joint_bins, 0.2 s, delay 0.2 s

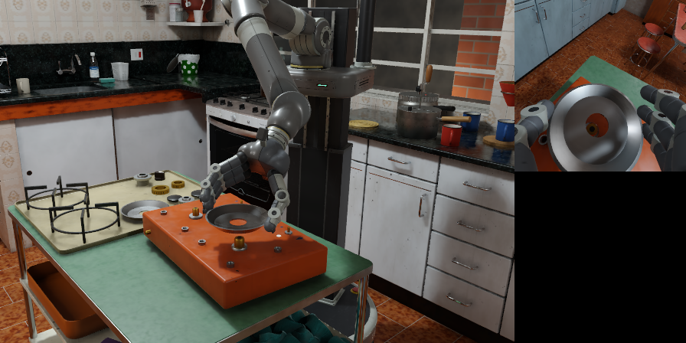R joints 11 70 43 88 60 -53 27, 848 174 163, 79 -5 -62, 6 -98 17, 118, tips 0 -77 175, 30 64 178, 0 64 178, -30 73 177. Torso joints 942. Base. Camera 1651 640 545, -84 -44 -31, -47 88 1

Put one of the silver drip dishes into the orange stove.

127 129 127 127 128 128 128 175 128 131 128 128 127 128 128 127 128 128 128 128 128 128 128 128
